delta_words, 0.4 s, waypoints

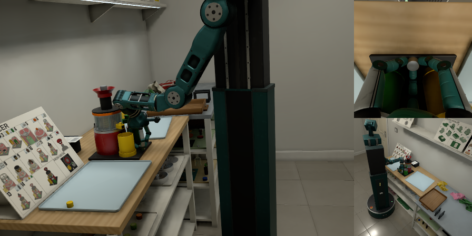R -210 513 1463, 1 100 0, -66 0 -75, 24, tips 0 -22 152, 19 11 152, -15 9 152. Base. Camera 1320, -2 26 96, 100 9 0

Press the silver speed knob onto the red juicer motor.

R right 1 up 3 near 1 tipaway 0 open 5t500500499i503501499m496503500 B500500500
